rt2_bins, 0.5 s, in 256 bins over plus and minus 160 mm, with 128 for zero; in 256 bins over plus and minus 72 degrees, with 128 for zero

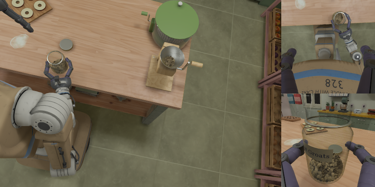R 323 -122 138, 90 43 -7, 43 -90 0, 74, tips 0 -48 146, 0 43 146. L 279 -49 497, 0 0 -100, 0 -100 0, 126, tips 0 75 146, 0 -74 147. Camera -63 -475 1175, 30 -7 -95, 19 -97 13

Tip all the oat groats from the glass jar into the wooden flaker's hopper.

0 112 47 164 121 125 96 135 128 128 128 128 128 128 128 128 128 128 128 128 0 128 128 128 128 128 128
